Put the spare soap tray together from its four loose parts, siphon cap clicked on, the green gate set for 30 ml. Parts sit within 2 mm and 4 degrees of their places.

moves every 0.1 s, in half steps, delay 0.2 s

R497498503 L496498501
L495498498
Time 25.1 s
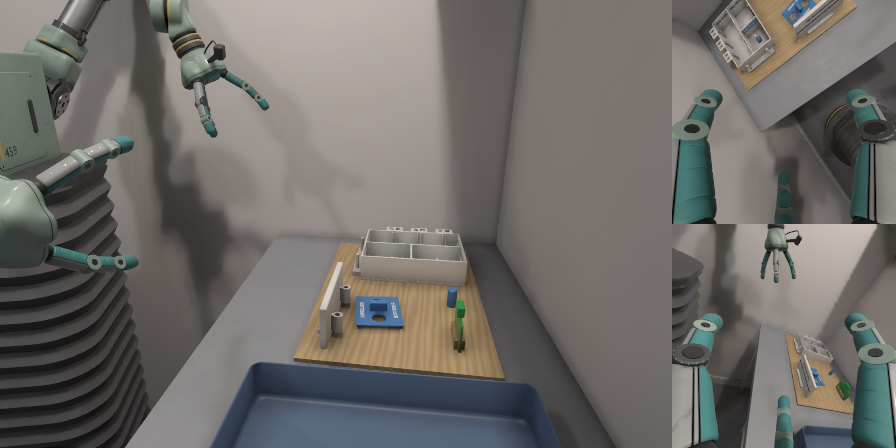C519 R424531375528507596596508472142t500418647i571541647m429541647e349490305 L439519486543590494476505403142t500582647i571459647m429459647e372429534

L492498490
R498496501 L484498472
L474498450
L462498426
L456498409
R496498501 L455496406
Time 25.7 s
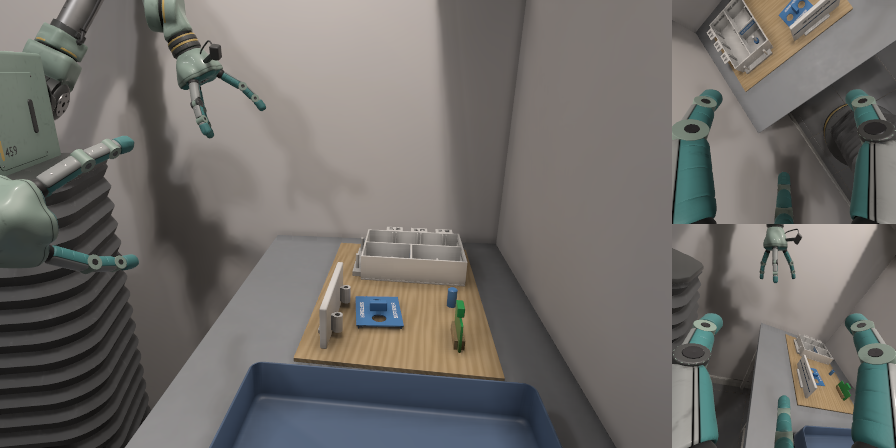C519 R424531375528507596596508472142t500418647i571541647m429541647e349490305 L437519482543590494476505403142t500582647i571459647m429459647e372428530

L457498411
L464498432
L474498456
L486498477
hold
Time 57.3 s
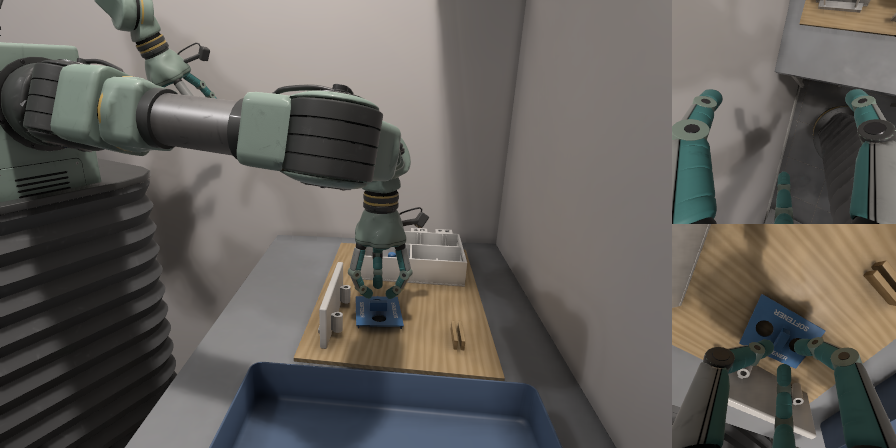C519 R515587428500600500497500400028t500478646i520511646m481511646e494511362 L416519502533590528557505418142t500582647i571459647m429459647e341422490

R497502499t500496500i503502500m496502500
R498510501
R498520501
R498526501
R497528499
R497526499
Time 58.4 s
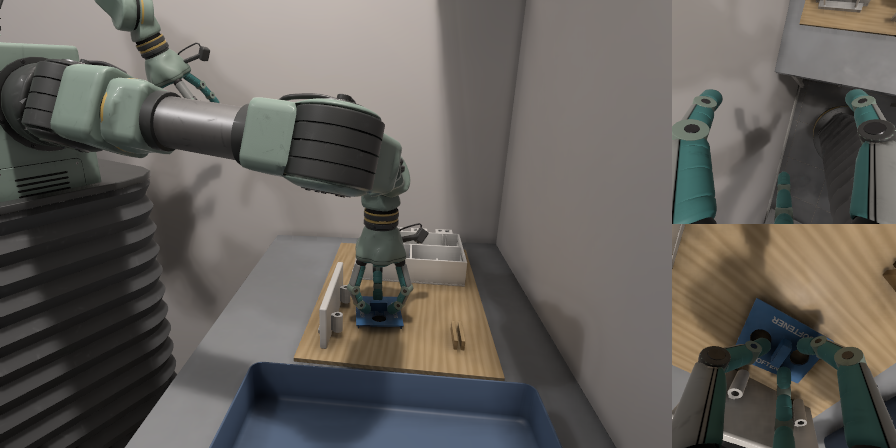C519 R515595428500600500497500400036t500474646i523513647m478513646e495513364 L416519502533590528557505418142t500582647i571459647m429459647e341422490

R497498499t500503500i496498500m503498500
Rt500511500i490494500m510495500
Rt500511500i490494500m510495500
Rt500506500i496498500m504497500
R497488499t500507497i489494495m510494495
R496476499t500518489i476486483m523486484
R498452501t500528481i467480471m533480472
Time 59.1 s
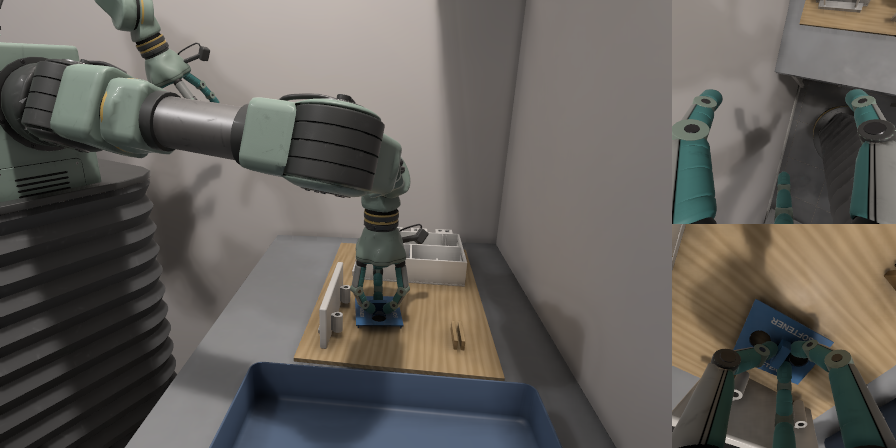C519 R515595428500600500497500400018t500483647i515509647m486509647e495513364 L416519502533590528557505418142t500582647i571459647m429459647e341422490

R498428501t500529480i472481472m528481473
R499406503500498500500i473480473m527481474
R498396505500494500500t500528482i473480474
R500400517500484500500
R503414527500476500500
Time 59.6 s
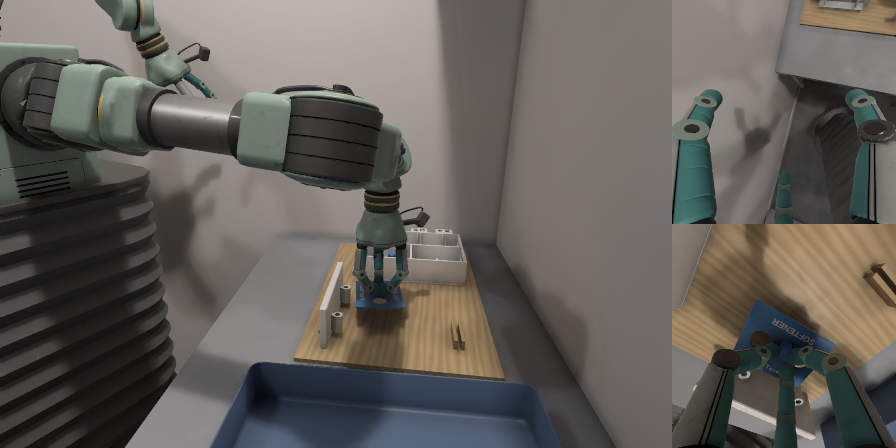C519 R515585428500600500497500400006t500486645i505508642m495507642e494511362 L416519502533590528557505418142t500582647i571459647m429459647e341422490

R505442539498466501500
R507466544498460501500
R508484548498456501500
R509494550500454500500
R509498550500454500500
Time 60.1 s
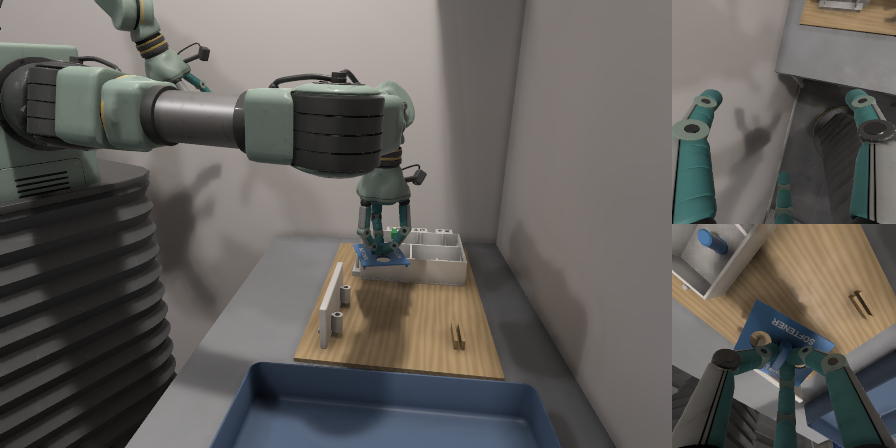C519 R516569434500600500516500401006t500486645i505507643m495508642e496509366 L416519502533590528557505418142t500582647i571459647m429459647e341422491

R509500550502454499500
R508500548502456499500
R508500548502456499500
R508500548500456500500
R509498550499454498500
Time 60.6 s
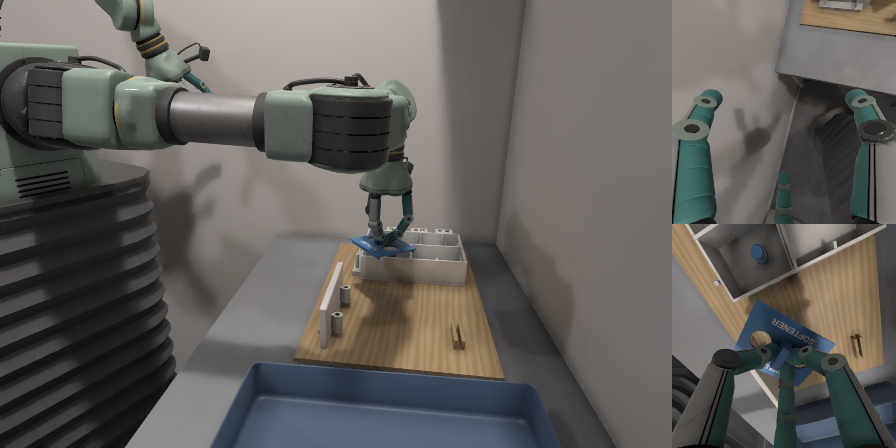C519 R519569445500600500549500413006t500486645i505507643m495508642e499510377 L416519502533590528557505418142t500582647i571459647m429459647e341422490

R509500550499454498500
R509500550499454498500
R509500550502456499500
R506498549502456499500
R508500548500456500500
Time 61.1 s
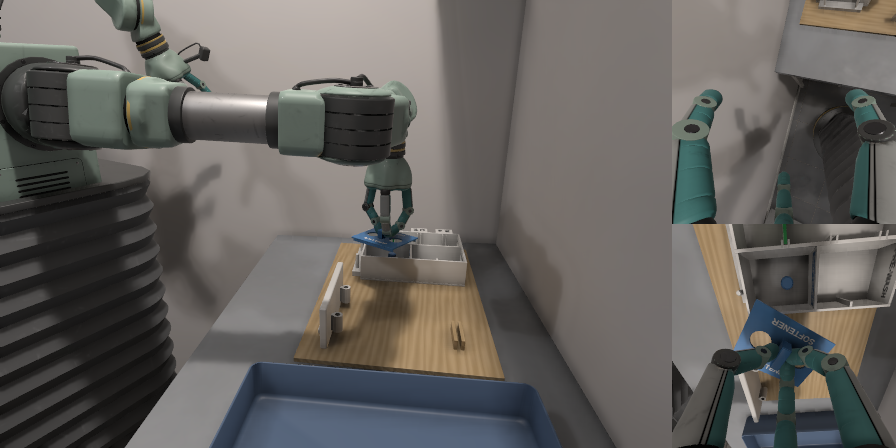C519 R521569455500600500575500434006t500486645i505507643m495508642e501510388 L416519503533590528557505418142t500582647i571459647m429459647e341422490

R506500549500454500500
R508502548500454500500
R507508546502456499500
R507518540502464499500
R504528530499472498500
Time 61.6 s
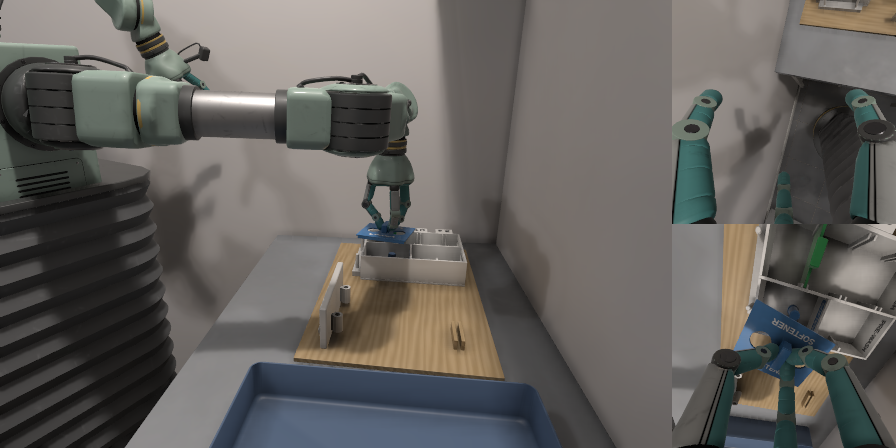C519 R523570466500600500593500463006t500486645i505507643m495508642e501509399 L416519502533590528557505418142t500582647i571459647m429459647e341422490

R501530521499482498500
R499524511500488500500
hold
hold
R496498499
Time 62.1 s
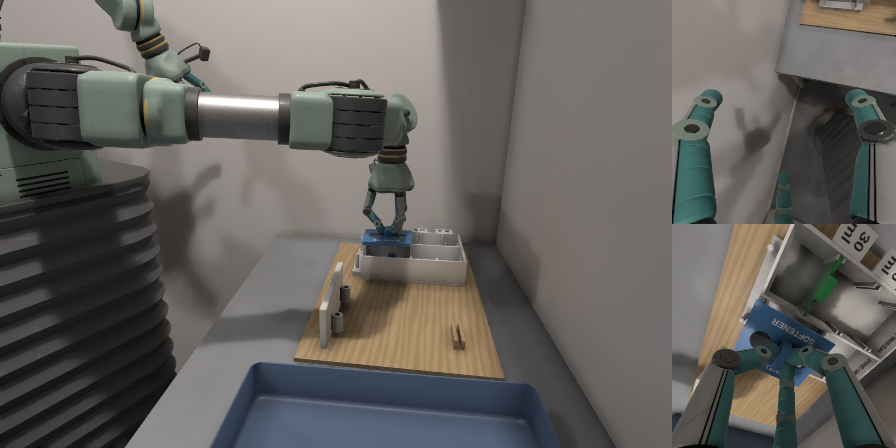C519 R525576473500600500598500483006t500486645i505507643m495508642e501511407 L416519503533590528557505418142t500582647i571459647m429459647e341422490

hold
hold
R497504499
R498514501501500502500
R498518501
R498516501
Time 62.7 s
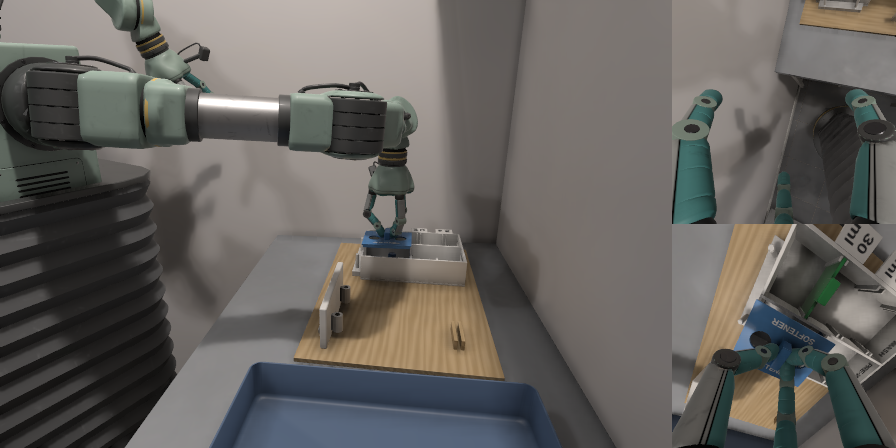C519 R525577473500600500599500484006t500486645i505507643m495508642e501512407 L416519502533590528557505418142t500582647i571459647m429459647e341422490

hold
hold
hold
hold
hold
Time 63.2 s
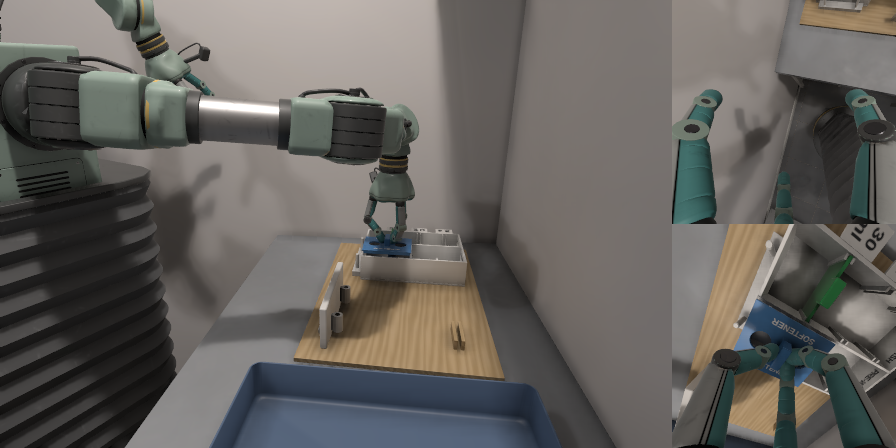C519 R525580473499600501599501484006t500486645i505507643m495508642e500514407 L416519502533590528557505418142t500582647i571459647m429459647e341422490

R497498499501500502500
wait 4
R497498499
hold
R497500499
R496502499
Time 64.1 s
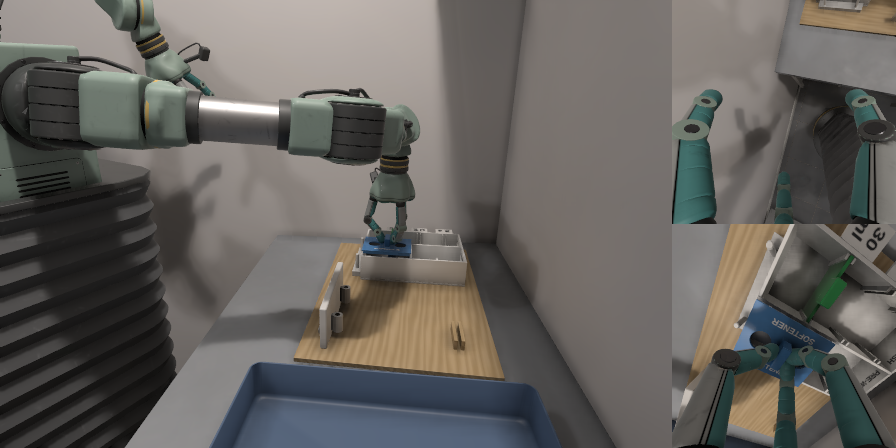C519 R525581473498600501599502484006t500486645i505507643m495508642e500514407 L416519502533590528557505418142t500582647i571459647m429459647e341422490

R496504499
R496504499
R497502499
R497502499
hold
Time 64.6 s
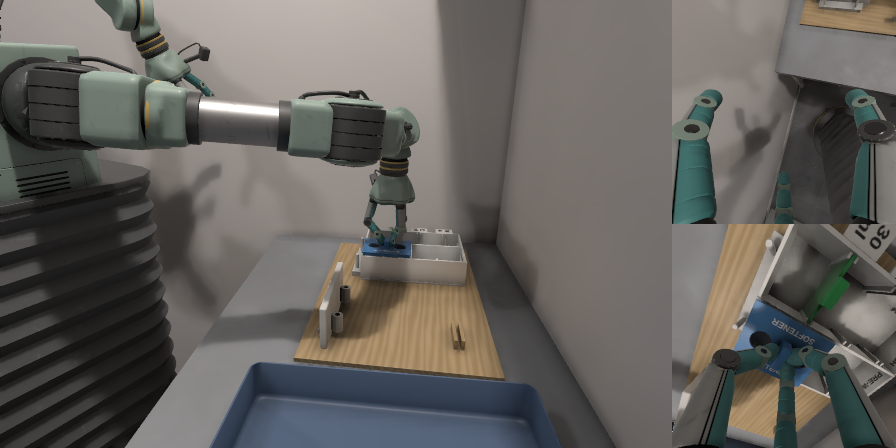C519 R525582473498600501599502484006t500486645i505507643m495508642e500514407 L416519502533590528557505418142t500582647i571459647m429459647e341422490

hold
R497508499
R497514499
R497520499
R497520499
R497518499499498498500
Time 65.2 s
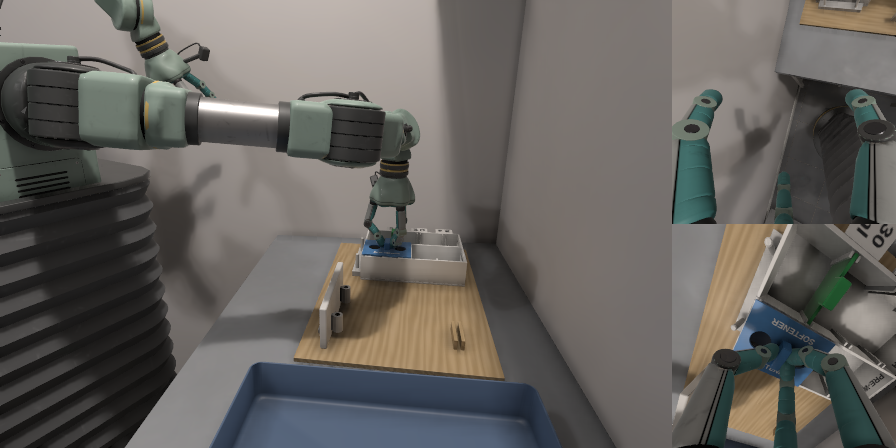C519 R525583473498600501599502484006t500486645i505507643m495508642e500515407 L416519502533590528557505418142t500582647i571459647m429459647e341422490

R497516499
R497508499
R497500499498500501500
R497498499
hold
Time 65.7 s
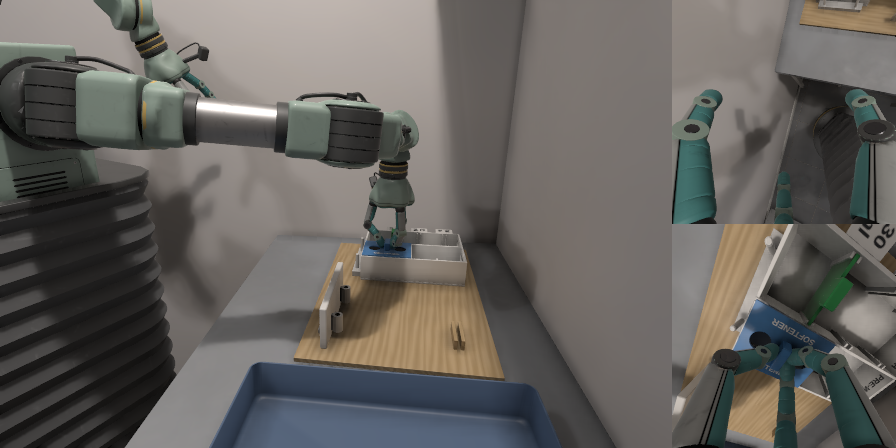C519 R525583473499600501599502484006t500486645i505508643m495508642e500515408 L416519502533590528557505418142t500582647i571459647m429459647e341422490

R497498497
hold
hold
R497498499t500522487i479484481m520484482
R497496499t500508496i492494495m508494495
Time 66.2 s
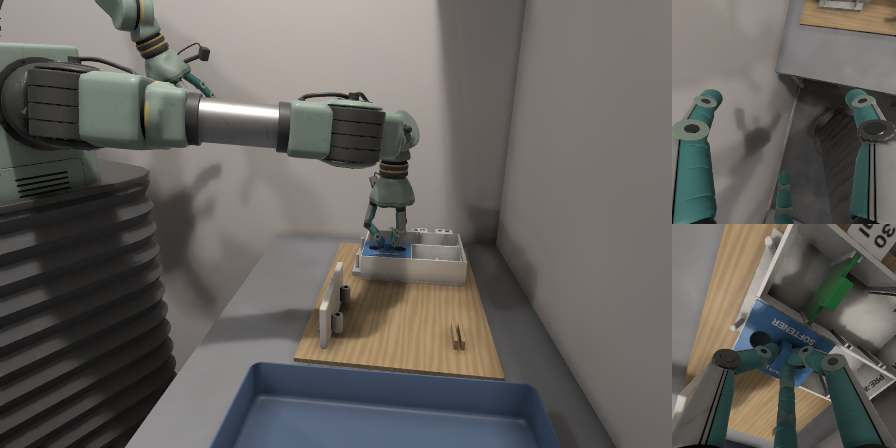C519 R525583473498600501599502484006t500486645i505508643m495508642e500515407 L416519503533590528557505418142t500582647i571459647m429459647e341422490

Rt500499500i501500500m499500500
R497496499t500498500i502501500m499501500
R496490499t500498500i502501500m498501500
R496478499
R495454498
R491432492502500499500
R481420477506500498500i502501500m498501500
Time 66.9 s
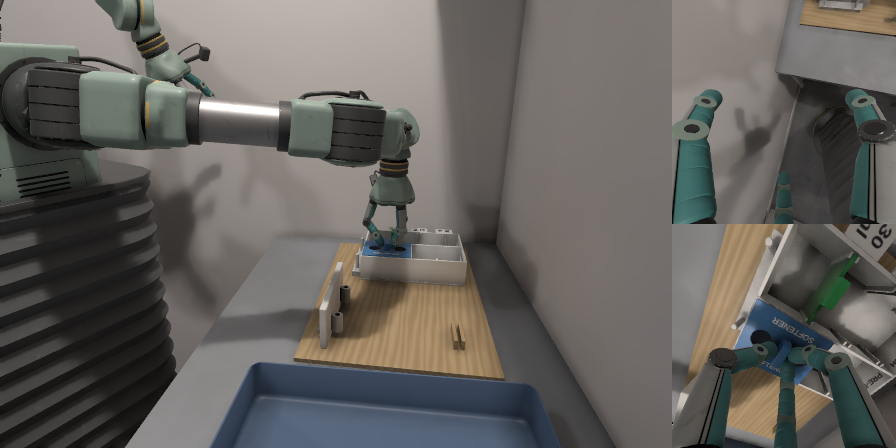C519 R525582473498600501599502484012t500482645i508509644m492509643e500514407 L416519503533590528557505418142t500582647i571459647m429459647e341422490

R468422456512500498500t500499501i506501502m494501502
R454442429518500496500t500498501i508501503m492501503
R442464410524500496500t500498501i507501502m493501503
R433484396526500495500t500498501
R427494392528500495500i503500501m497500501
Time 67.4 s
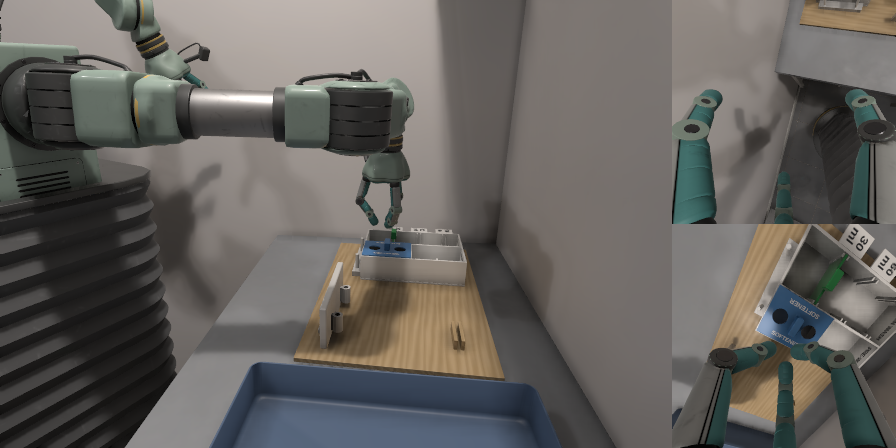C519 R520567465500600508599501484020t500481646i514510645m486510645e501508395 L416519503533590528557505418142t500582647i571459647m429459647e341422490

R427500392528500495500
R425502393528500495500
R426506396528500495500
R431510403526500495500
R445520420522500497500
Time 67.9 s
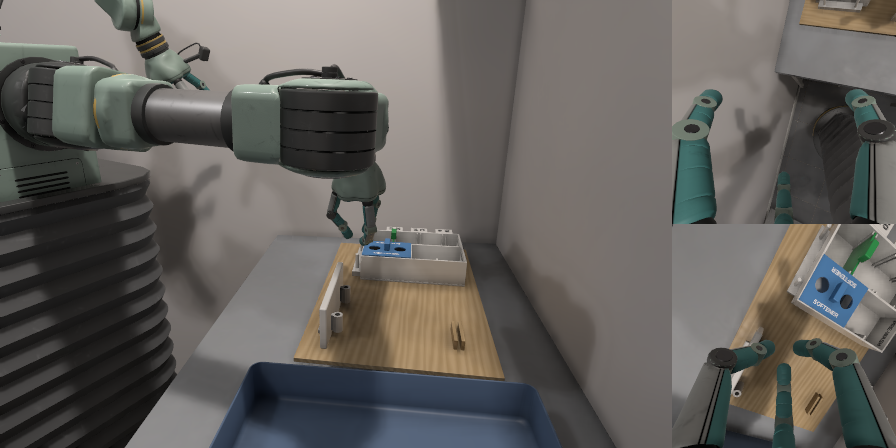C519 R505567442505596529599500484025t500480647i518510647m482510646e493507359 L416519502533590528557505418142t500582647i571459647m429459647e341422490

R458528440516500497500
R475530464
R486526484504500499500
hold
hold
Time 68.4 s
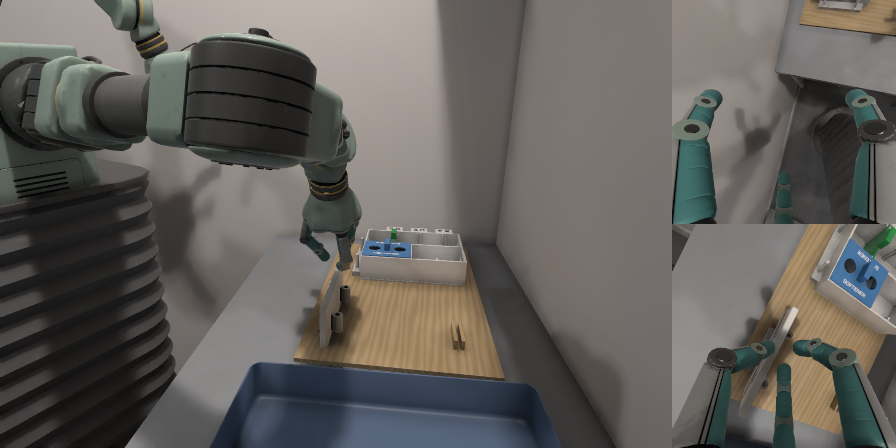C519 R496572428507591541599499484025t500480647i518510647m482510646e479501338 L416519502533590528557505418142t500582647i571459647m429459647e341422491

R497498499
hold
hold
R497506499t500496500i503502500m496502500
R497516499501500502500t500493500i505503500m494503500
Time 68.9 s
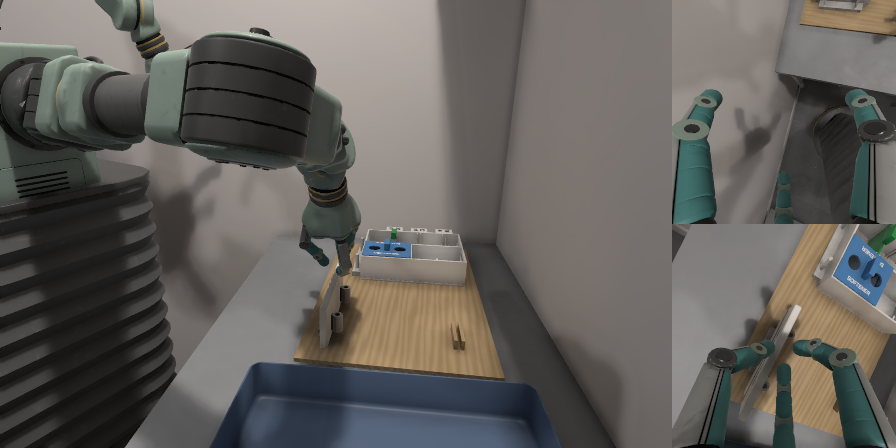C519 R496573428507591542599500484025t500480647i518510647m482510646e479500337 L416519502533590528557505418142t500582647i571459647m429459647e341422491

R497526499i505503500m495503500
R497528499t500497500
R497528499
R496528499
R498526501
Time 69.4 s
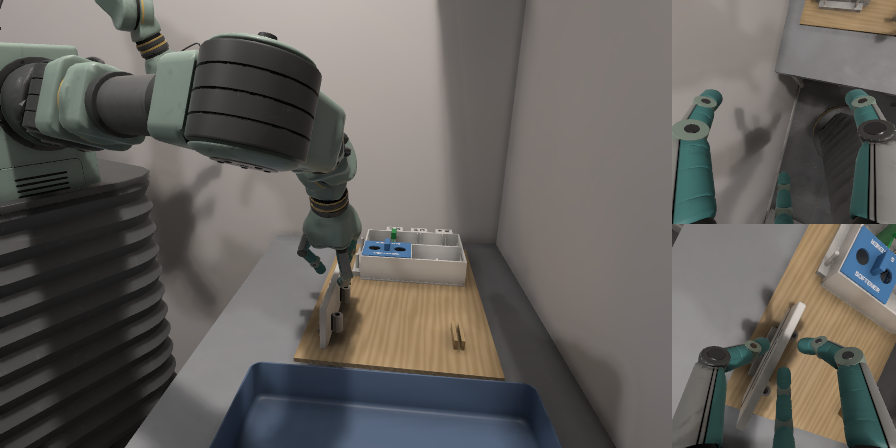C519 R496578428506591542599501484037t500473647i523513647m477513646e479501338 L416519502533590528557505418142t500582647i571459647m429459647e341422491

R498524501
R498516501
hold
hold
hold
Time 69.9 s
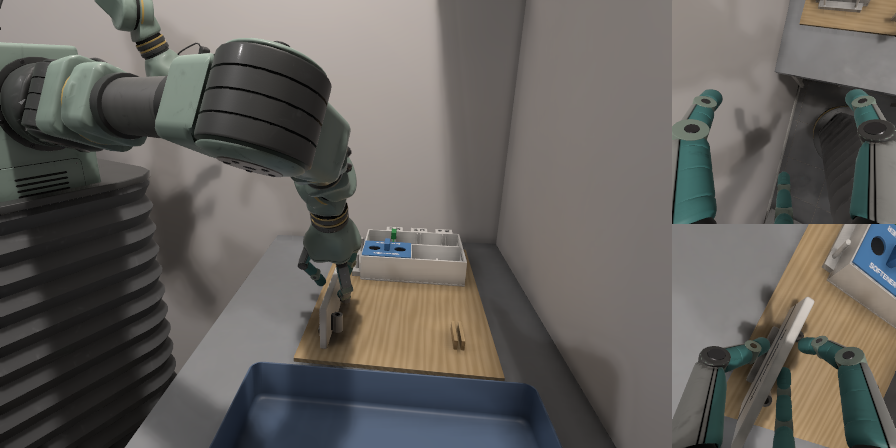C519 R496584428506591542599501484038t500473647i523514647m477513646e481502340 L416519502533590528557505418142t500582647i571459647m429459647e341422491

R497498499t500505500i496498500m503498500
Rt500513500i489494500m510494500
R497500499t500513500i489494500m510494500
Rt500506500i493496500m509495500
hold
Rt500508497i492494496m507495496
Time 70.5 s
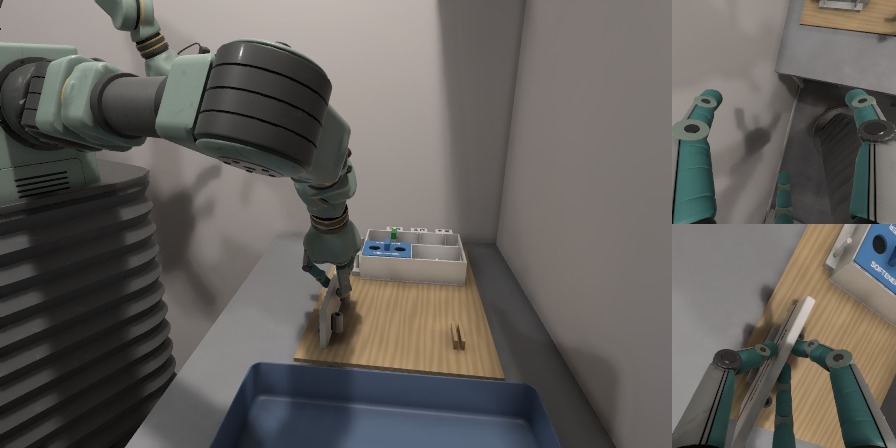C519 R496584428506591542599501484018t500484647i515509647m484509647e481502340 L416519502533590528557505418142t500582647i571459647m429459647e341422491

Rt500519490i480487486m518488487
R498496501t500526484i472483478m526483479
R498488501t500523486i480484484m519485485
R499478503t500521488i488485489m514486489e498506494
R498462507i489484489m513485489
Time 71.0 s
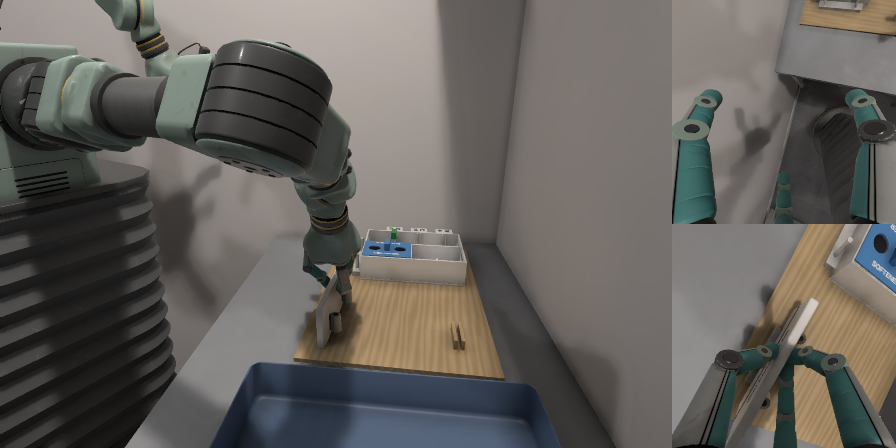C519 R496584428506591542599501484007t500486646i505508643m493508643e481502340 L416519502533590528557505418142t500582647i571459647m429459647e341422491

R499448515i489483489
R503440533m512484489
R507440552i490483490
R512450578
R517462598i491482490m511484490
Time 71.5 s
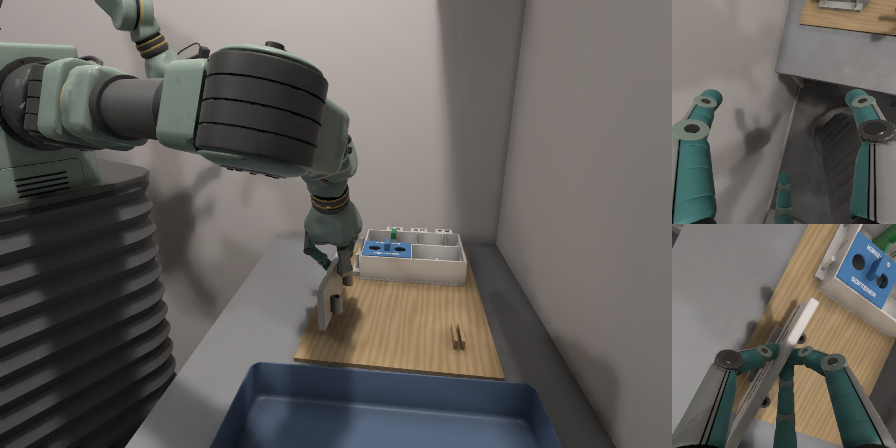C519 R496576431506591542599501484007t500486646i505508643m493508644e481503339 L416519502533590528557505418142t500582647i571459647m429459647e341422491

R519472612
R520480618
R518482621t500522487i492482491m509484490
R518484621
R518482621i493482491m508484491
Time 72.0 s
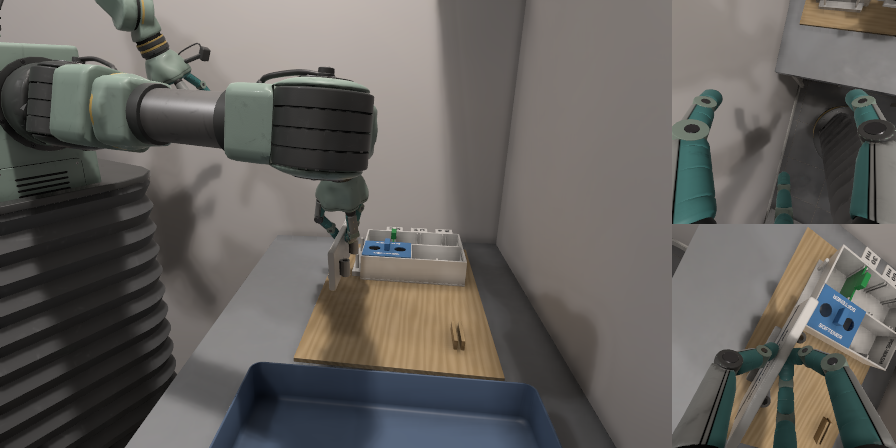C519 R500569453506591542599501484007t500485647i505507643m493507644e492507357 L416519503533590528557505418142t500582647i571459647m429459647e341422491

R520484620e533508620
R519486616i494482492m507484492
R518492608
R514506588i495482492
R510518564
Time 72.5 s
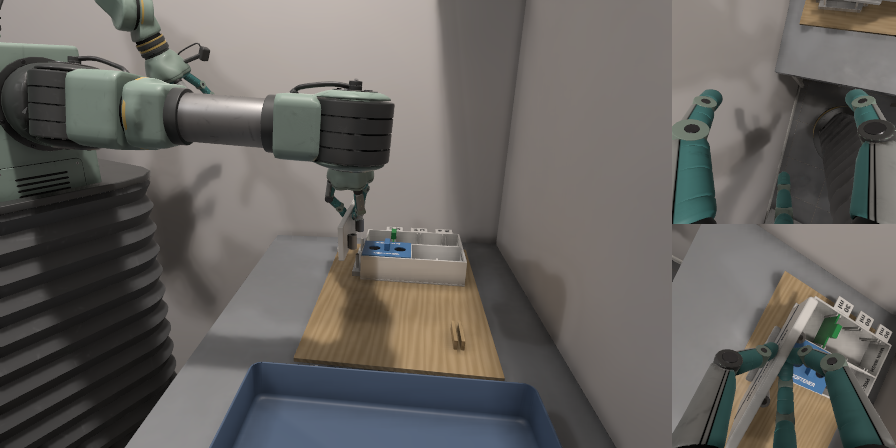C519 R505567480506591542599501484007t500485647i506507644m493507644e500511382 L416519503533590528557505418142t500582647i571459647m429459647e341422490

R504524537i497482493m506484493
R500520517m505483493
R498510505
R496504501i497483493
Rm504484493
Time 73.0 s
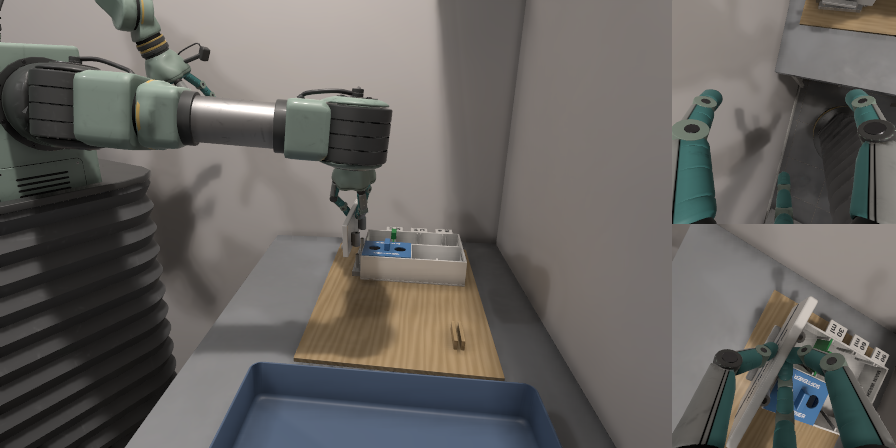C519 R507571491506591542599501484007t500484647i506506644m493506644e501513396 L416519502533590528557505418142t500582647i571459647m429459647e341422490

hold
hold
R499500498498498501500
R499504498497496503500i498484494
R501510496495494504500
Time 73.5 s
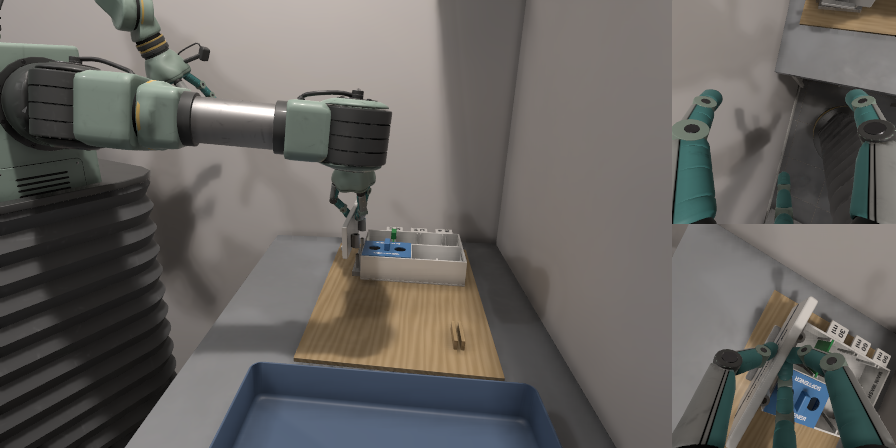C519 R507572491506591542599501484007t500484647i506506644m492506644e501514396 L416519503533590528557505418142t500582647i571459647m429459647e341422490

R499510496495496504500
R499510496
R497508499498498501500
hold
hold
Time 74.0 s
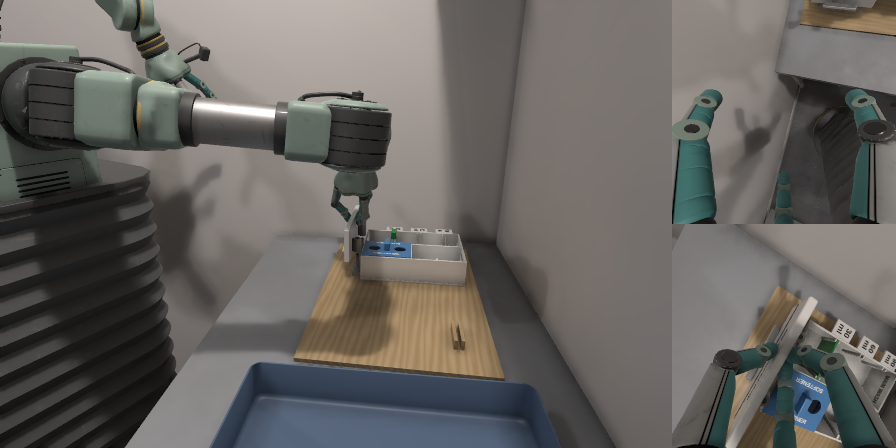C519 R507574491503592539599502487007t500484647i506506644m493506644e501514397 L416519503533590528557505418142t500582647i571459647m429459647e341422490

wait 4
R496500499
R496504501
R496508501
R498510501
R497518499
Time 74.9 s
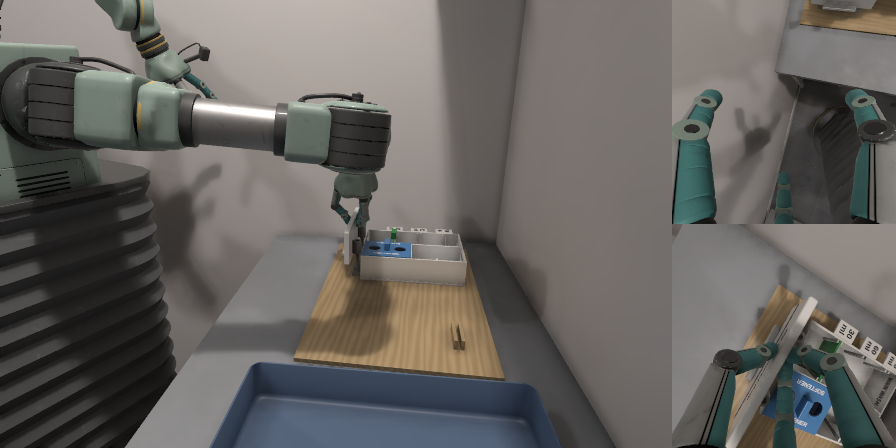C519 R507576491503592539599502487007t500484647i506506644m492506644e501515398 L416519502533590528557505418142t500582647i571459647m429459647e341422490

R497528499t500524485
R497536499
R499538498t500522488i484488487m516489487
R499540498t500523487i482487485m518488486
R499540498498500501500t500525486i481486484m519487484
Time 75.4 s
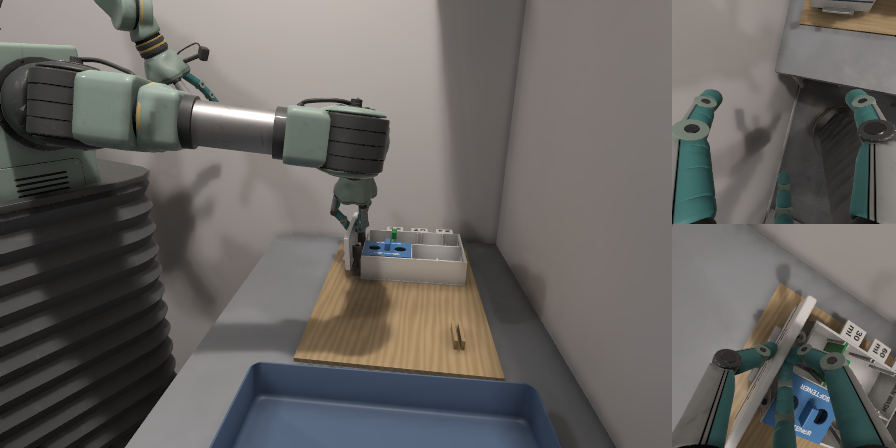C519 R507580491503592539599502487007t500484647i506506644m493506644e500517398 L416519502533590528557505418142t500582647i571459647m429459647e341422490

R500538500t500525486i480485483m519485484
R500536500t500526485i480484482m520485482
R500534500i479484482m520484482
Rt500526485i479483481m521484482
R497520499t500527484i478482480m522483481
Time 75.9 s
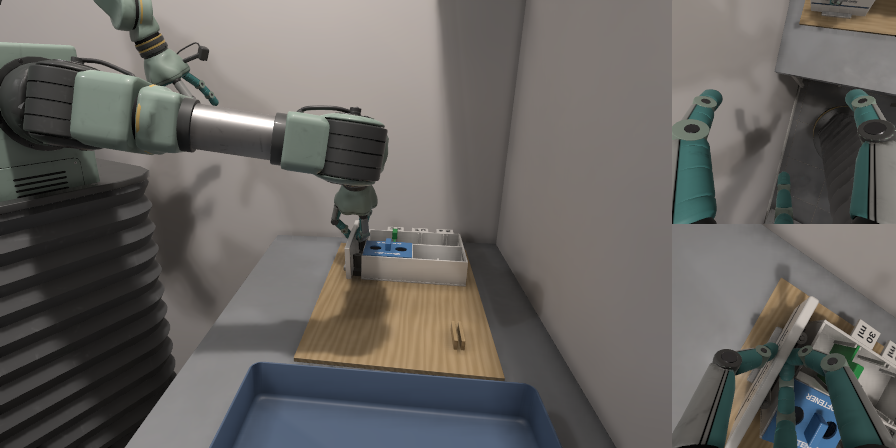C519 R507585491503592540599502487006t500485646i505507643m495507643e500520399 L416518502533590528557505418142t500582647i571459647m429459647e341422490

R495508498i477482479m522483480
R493506498
hold
Ri478482479
Rm522483480
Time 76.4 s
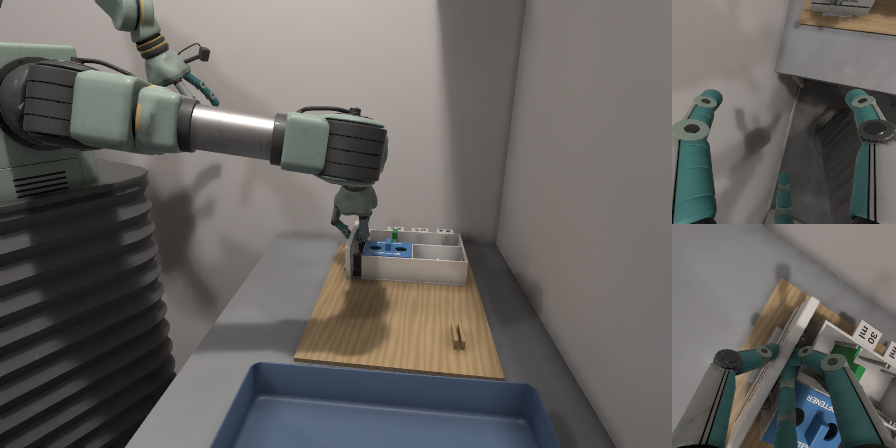C519 R507585491503592539599503487006t500486646i505508643m495508643e500520399 L416519503533590528557505418142t500582647i571459647m429459647e341422491

Rt500526485i478482480m521483481
Rt500520489i483486486m517486486
R495500498t500507497i494495496m506495496
R497490497t500499500i501500500m499500500
R497478499t500498500i502501500m498501500
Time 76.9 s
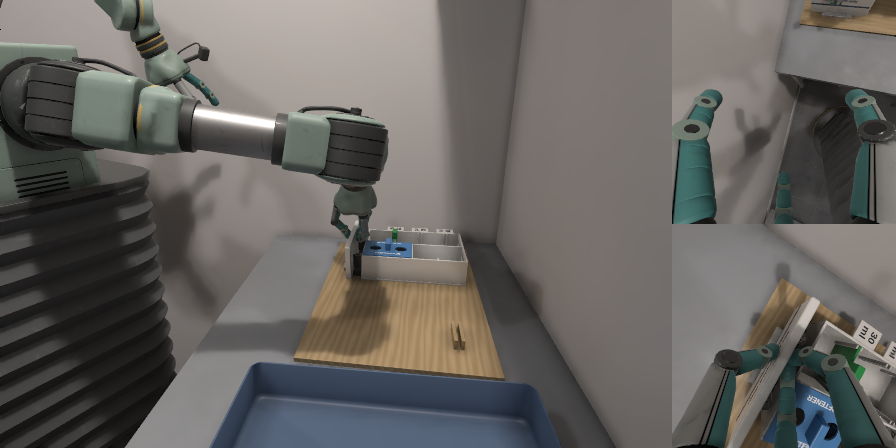C519 R507585492503592539599502487006t500486645i505509643m495509643e500520399 L416519502533590528557505418142t500582647i571459647m429459647e341422490

R497464499t500497500i502501500m498501500
R497454503497500499500t500496500i503501500m497501500
R498456505492500501500t500494500i508502502m493501502
R498468511482500502500i509501502m492501502
R498482520473502503500t500498500i508501502m492501502
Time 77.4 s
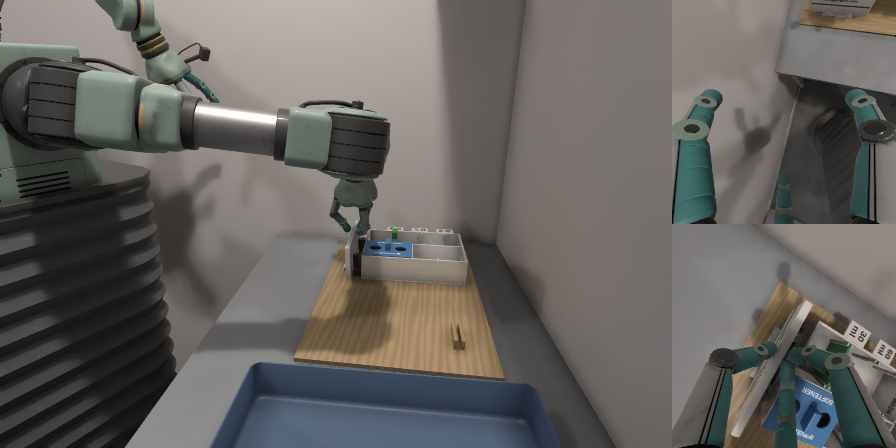C519 R507580492503592538599502487015t500481646i508511644m491510644e500517399 L416519502533590528557505418142t500582647i571459647m429459647e341422490

R498490526465504504500i506500501
R500492530461504503500i504500501m497500501
R501490527461504503500m498500501
R500490523465502502500
R498492518473502501500
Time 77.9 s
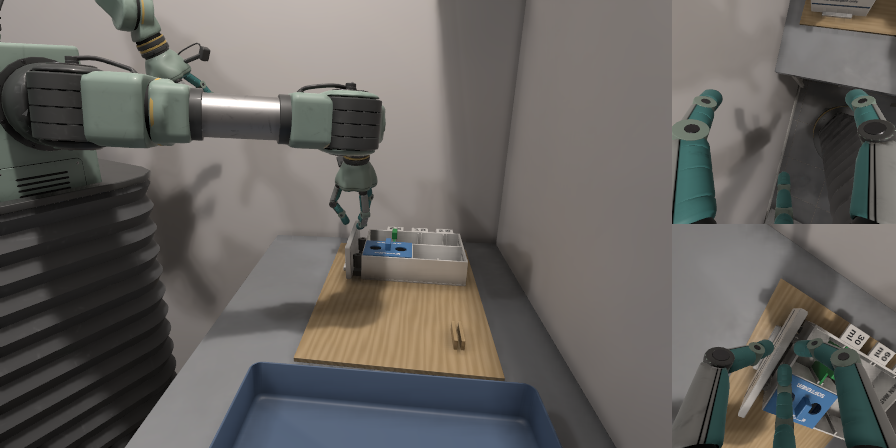C519 R508577496501599516599502485027t500478646i519511646m482511646e500512414 L416519503533590528557505418142t500582647i571459647m429459647e341422490

R498494511481502500500
R498494505
R498496501
hold
R498498501500500500500
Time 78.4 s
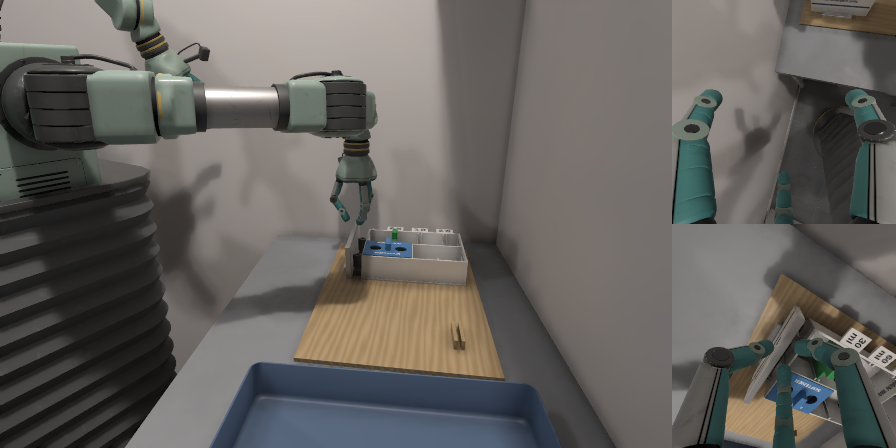C519 R508576498500600500599500483028t500478646i519511646m481511646e496508429 L416519503533590528557505418142t500582647i571459647m429459647e341422490

hold
hold
R496498499t500503500i497498500m503498500
R496500499t500504500i496498500m504497500
R497504497t500504500i496498500m504497500
R497506497t500504500i496498500m504497500
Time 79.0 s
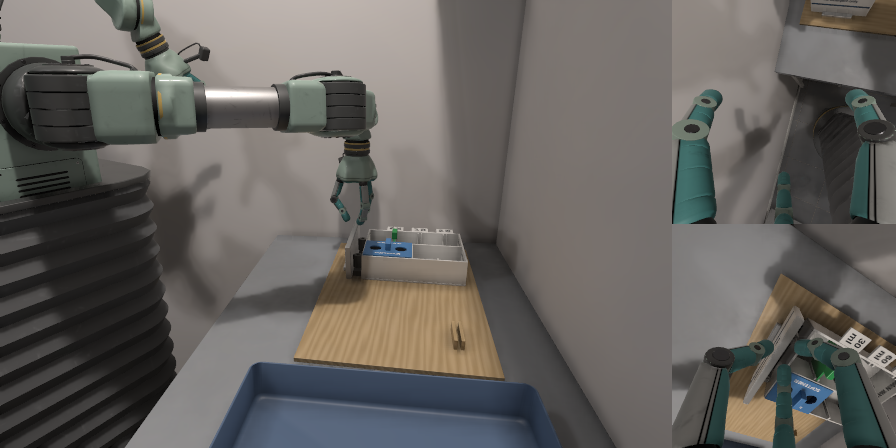C519 R508576499500600500599500483027t500479646i519511646m481511647e495508430 L416519503533590528557505418142t500582647i571459647m429459647e341422490

R497512499t500504500i496498500m504498500
R496518499t500504500i496497500m505498500
R497524499t500504500i496497500m505498500
R497526499t500504500i496498500m504498500
R497534499t500504501i497498501m503498501
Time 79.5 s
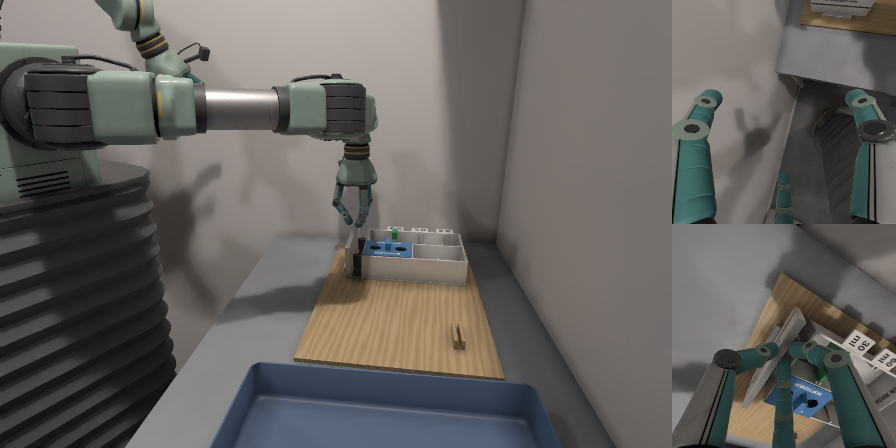C519 R508579498500600500599500483013t500485646i513507646m488507647e495509430 L416519502533590528557505418142t500582647i571459647m429459647e341422490

R497540497t500504500i498499501m502499501
R497542497t500505500i499500502m501500502
R496538495t500506499i499500502m501501502
R494530496m501500502
R494520496t500505499i499499502
